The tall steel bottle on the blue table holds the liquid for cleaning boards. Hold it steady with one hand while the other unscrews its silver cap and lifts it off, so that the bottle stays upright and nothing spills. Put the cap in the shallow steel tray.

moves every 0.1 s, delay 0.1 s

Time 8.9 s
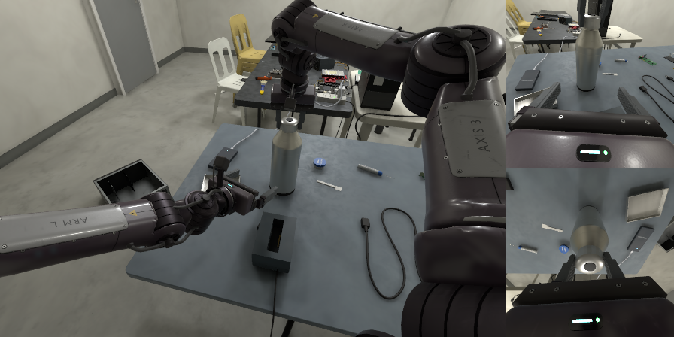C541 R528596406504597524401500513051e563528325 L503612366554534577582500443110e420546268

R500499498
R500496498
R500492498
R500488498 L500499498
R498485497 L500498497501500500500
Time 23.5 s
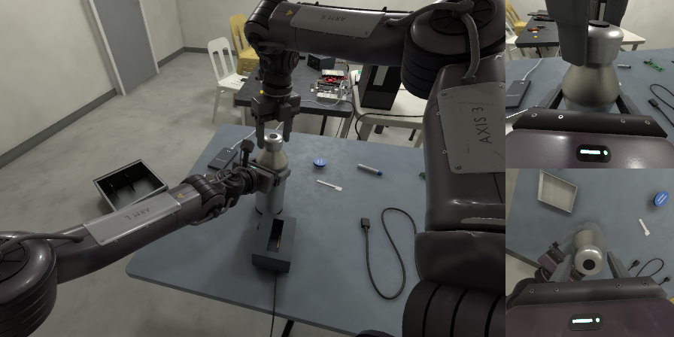C541 R514595382500600499594501533066e558521322 L516615385554534577582500443091e436563273

R500499497501551500500
R500499498500551500500
R500499498500551500500
R500499498500550500500
R500498498500550500500
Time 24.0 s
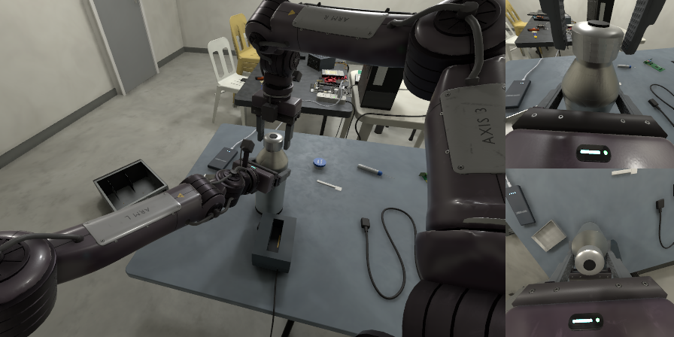C541 R514595382499600500581501441066e559521322 L516615385554534577582500443091e436563273

R500499498500551500500
R500499498500551500500
R500499497500551500500
R500499497500551500500
R500499498500551500500
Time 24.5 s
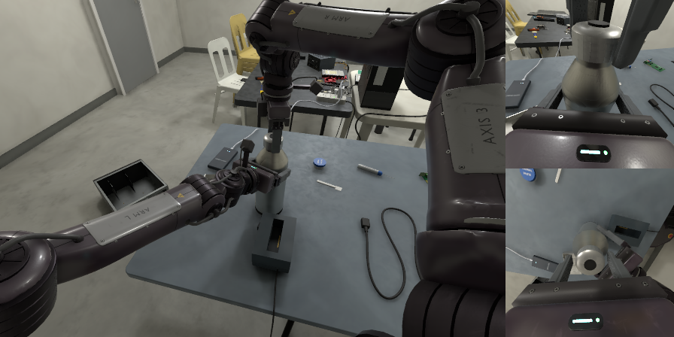C541 R514595382500600501497501400066e560521322 L516615385554534577582500443091e436563273

R500499498500551500500
R499499498500549500500
R500499498500544500500
R500499498500536500500
R500499498500521500500
